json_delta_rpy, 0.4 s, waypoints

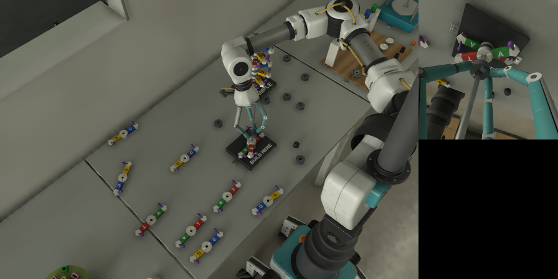R 428 -78 872, -30 -1 -95, -6 -100 4, 21, tips 0 -37 199, 7 3 199, -5 3 199. Base. Camera -15 508 1936, 42 -35 -84, -70 -71 -6

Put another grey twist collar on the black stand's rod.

{"arm": {"position": {"x": -0.2, "y": -0.3, "z": -40.2}, "rotation": {"roll": 0.0, "pitch": -0.2, "yaw": 0.0}, "grip": 0.03, "thumb": {"thumb_x": 0.0, "thumb_y": 8.9, "thumb_z": -1.2}, "index": {"index_x": -2.6, "index_y": -7.1, "index_z": -2.1}, "middle": {"middle_x": 3.3, "middle_y": -7.0, "middle_z": -2.3}}, "base": {"forward": 0.0, "left": 0.1, "turn_left": 0.0}}
